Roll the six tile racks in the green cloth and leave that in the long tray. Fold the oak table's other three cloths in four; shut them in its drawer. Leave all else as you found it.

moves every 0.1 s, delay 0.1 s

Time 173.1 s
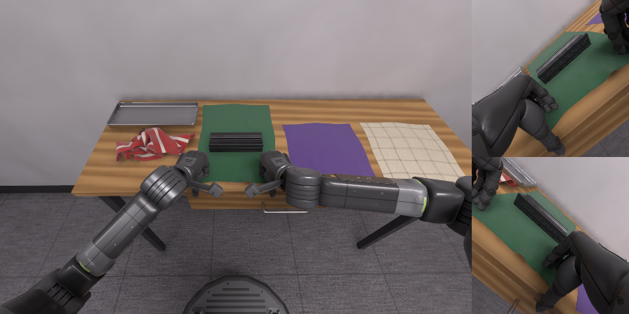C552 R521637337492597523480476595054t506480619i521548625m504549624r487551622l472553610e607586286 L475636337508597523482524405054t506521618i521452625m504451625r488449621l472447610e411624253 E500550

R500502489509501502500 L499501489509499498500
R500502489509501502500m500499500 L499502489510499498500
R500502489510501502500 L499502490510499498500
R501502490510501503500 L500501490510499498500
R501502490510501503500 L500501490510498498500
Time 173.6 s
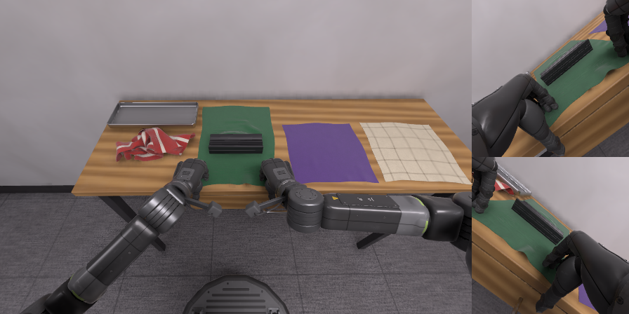C552 R521637333489591539483459590055t506480619i521548625m504551625r487551622l472553610e609592279 L475637332511591539484541410055t506521618i521452625m504449626r488449621l472447610e409626240 E500550

R501502490510501502500 L500501490511498498500
R500502490511502502500 L499501490511499498500
R500502490511502502500 L499501490511499498500
R500502490511501503500 L499501491512499498500
R500502491512501502500 L500502491512499498500
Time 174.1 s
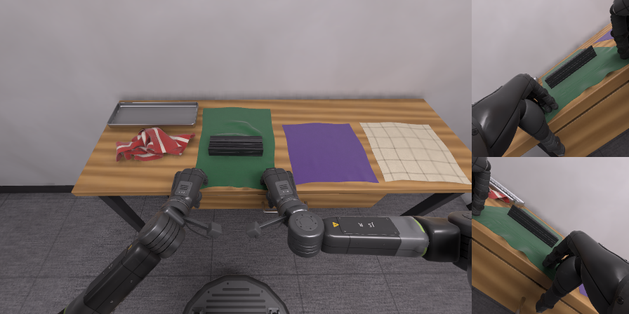C552 R521637329486584553486445583055t506480619i521548625m504551626r487551622l472553610e609597275 L475637329513584553487555417055t506521618i521452625m504450625r488449621l472447610e410627228 E500550

R501502491512501502500 L500502491512499498500
R500502491512501502500 L500501491512499497500
R500502491512501502500 L500501492513499497500
R500501492511501502500 L500501493511499498500
R500501495509500502500 L500502495509499499500
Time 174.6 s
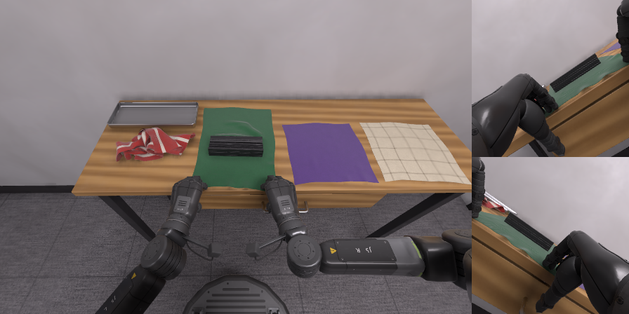C552 R521637325485570570490428569055t506480619i521548625m504550625r487551622l472553610e608604268 L475637325515569571492572431054t506521618i521452625m504451625r488449621l472447610e422627208 E500550

R500501497506500501500 L500501497506500499500
hold
L499500501501500500500
R499500501500500500500
hold
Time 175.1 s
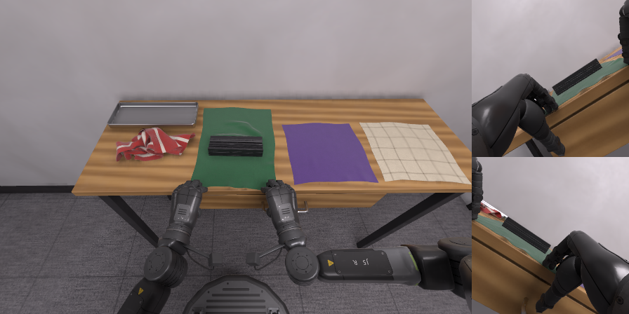C552 R521637324484564575491423564054t506480619i521548625m504550625r487551622l472553610e607605267 L475637324515564576492577437054t506521618i521452624m504451625r488449621l472447610e429627203 E500550

hold
R499497502499500500500 L500496502499500500500
R499494504498500500500 L499494505498500500500
R499492507496500499500 L499492509496500501500
R500493510494500499500 L499494511493500501500
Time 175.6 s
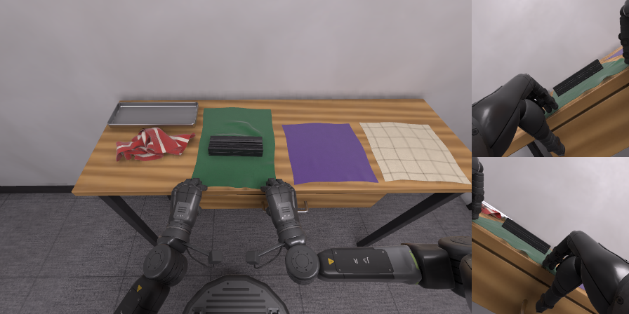C552 R521636325484566574491425565054t506480619i521548625m504549625r487551622l472553610e607604268 L475636325515565574492576435054t506521618i521452624m504451625r488449621l472447610e424627207 E500550

R499495513491500498500 L500495514490501502500
R499496515489500498500 L500497517489501502500
R499498516488499498500 L500499519488501502500
R500498516489499498500e501487514 L500499518489500502500
R500501513491499498500e500489512 L500500513491500502500
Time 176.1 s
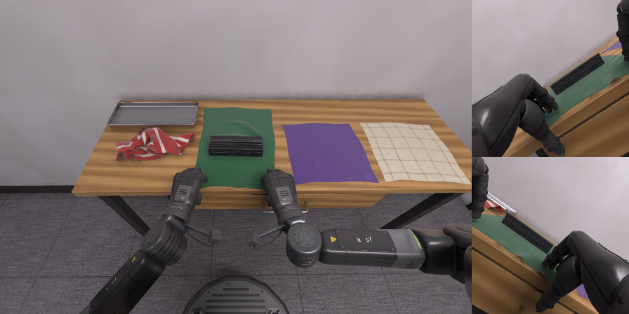C552 R521635330485577563489436576054t506480619i521548625m504549625r487551622l472553610e608601271 L475635331514576563490564424054t506521618i521452624m504451625r488449621l472447610e415628222 E500550

R500502509493500499500e499493509 L500502509493500501500
R500504505 L500504505
R500503503498500500500 L500504503497500500500
hold
hold
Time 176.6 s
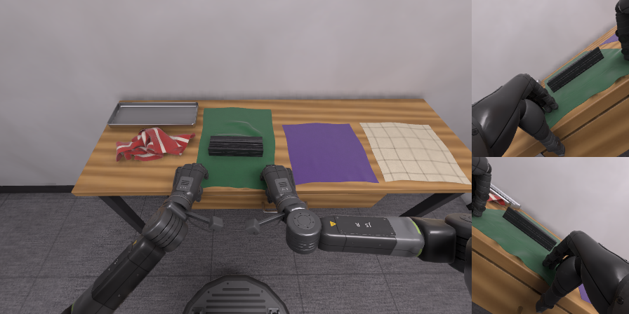C552 R521637333486582556487443581054t506480619i521548625m504549625r487551622l472553610e608598275 L475636334512582556489557419054t506521618i521452624m504451625r488449621l472447610e413628232 E500550

hold
R500501500 L499501501
R500502500
R499503500 L500502500
R499504501 L500502500
L500502500
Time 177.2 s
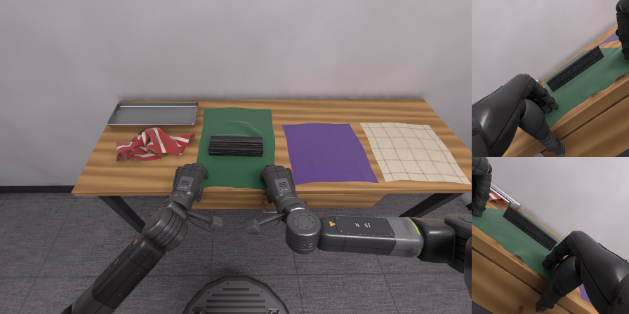C552 R521637333486582556487442581054t506480619i521548625m504550624r487551622l472553610e608598275 L475637334512582556489557419055t506521618i521452624m504450625r488449621l472447610e413628231 E500550

L500503501
L500503501
hold
hold
L500503501
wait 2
R500504500 L500503500500500500500
R500504499500500500500 L500504499
R500504498501500500500 L500504498501500500500
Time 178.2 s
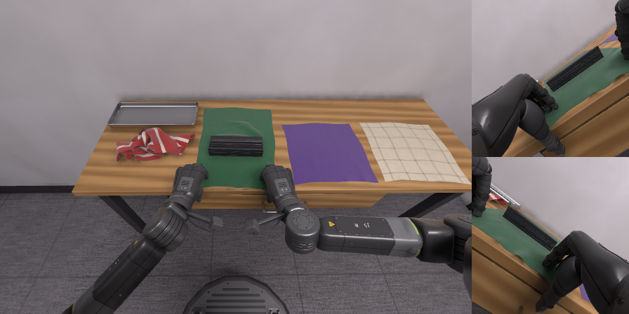C552 R521637334486581557487442580054t506480619i521548625m504550624r487551622l472553610e608598275 L475637334512581557489558419055t506521618i521452625m504449625r488449621l472447610e413628231 E500550

R500504497501500500500 L500503497501500500500
R500504496502500500500 L500503496502500499500
R500504495502500501500 L500503495502500499500
R500504494502500501500 L500503495503500499500
R500503494502500501500 L500503495
